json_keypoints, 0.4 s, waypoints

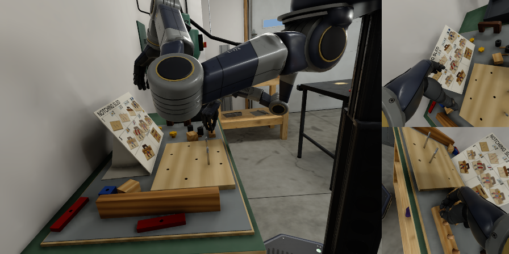R 457 -191 56, 3 5 -100, 39 92 6, 1, tips 15 38 124, 24 55 125, 6 54 125, -10 40 63, -21 39 57. L 522 149 336, 0 0 -100, -94 34 0, 96, tips 15 12 123, 21 -106 124, 4 -106 125, -13 -107 122, -28 -104 102. Base. Camera 131 722 417, 41 -85 -33, -91 -40 -11
{"right": {"points": [453.6, -197.0, 176.3, 453.0, -200.5, 55.9, 461.1, -181.2, 57.1], "thumb": [15.3, 38.4, 123.9], "index": [23.9, 54.6, 125.4], "middle": [6.2, 54.2, 125.0], "ring": [-9.6, 40.1, 63.2], "little": [-21.4, 39.2, 57.1]}, "left": {"points": [522.3, 148.7, 455.6, 467.8, 168.5, 335.6, 576.9, 128.9, 335.6], "thumb": [15.1, 12.0, 123.1], "index": [21.1, -105.7, 124.2], "middle": [4.0, -106.2, 125.3], "ring": [-12.5, -106.9, 121.5], "little": [-28.1, -104.4, 102.2]}, "base": [0.0, 0.0, 0.000]}

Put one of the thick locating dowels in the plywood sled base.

{"right": {"points": [456.5, -181.6, 215.5, 455.6, -183.6, 95.1, 463.4, -165.2, 96.4], "thumb": [16.1, 44.8, 122.5], "index": [22.8, 50.5, 124.3], "middle": [5.7, 51.0, 123.9], "ring": [-9.6, 40.6, 60.4], "little": [-20.8, 39.7, 55.0]}, "left": {"points": [522.2, 148.7, 455.6, 467.9, 168.6, 335.5, 576.9, 129.0, 335.7]}, "base": [0.6, 0.0, 0.000]}
